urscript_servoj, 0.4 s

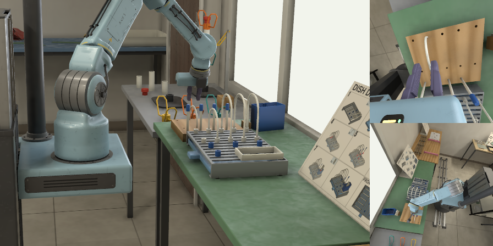R joints -56 43 -26 97 39 51 75, 478 401 97, -1 33 -94, 100 0 -1, 21. Torso joints 480. Base. Camera -33 -1624 538, 22 94 -25, 98 -22 2
servoj([-0.9836, 0.7437, -0.4620, 1.6985, 0.6822, 0.8840, 1.3110])
rq_move(181)
set_torso([0.480])
set_base([0.000, 0.000, 0.0000])

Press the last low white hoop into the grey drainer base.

servoj([-0.9762, 0.7590, -0.4451, 1.7119, 0.7144, 0.8528, 1.2943])
set_base([0.000, 0.000, 0.0001])
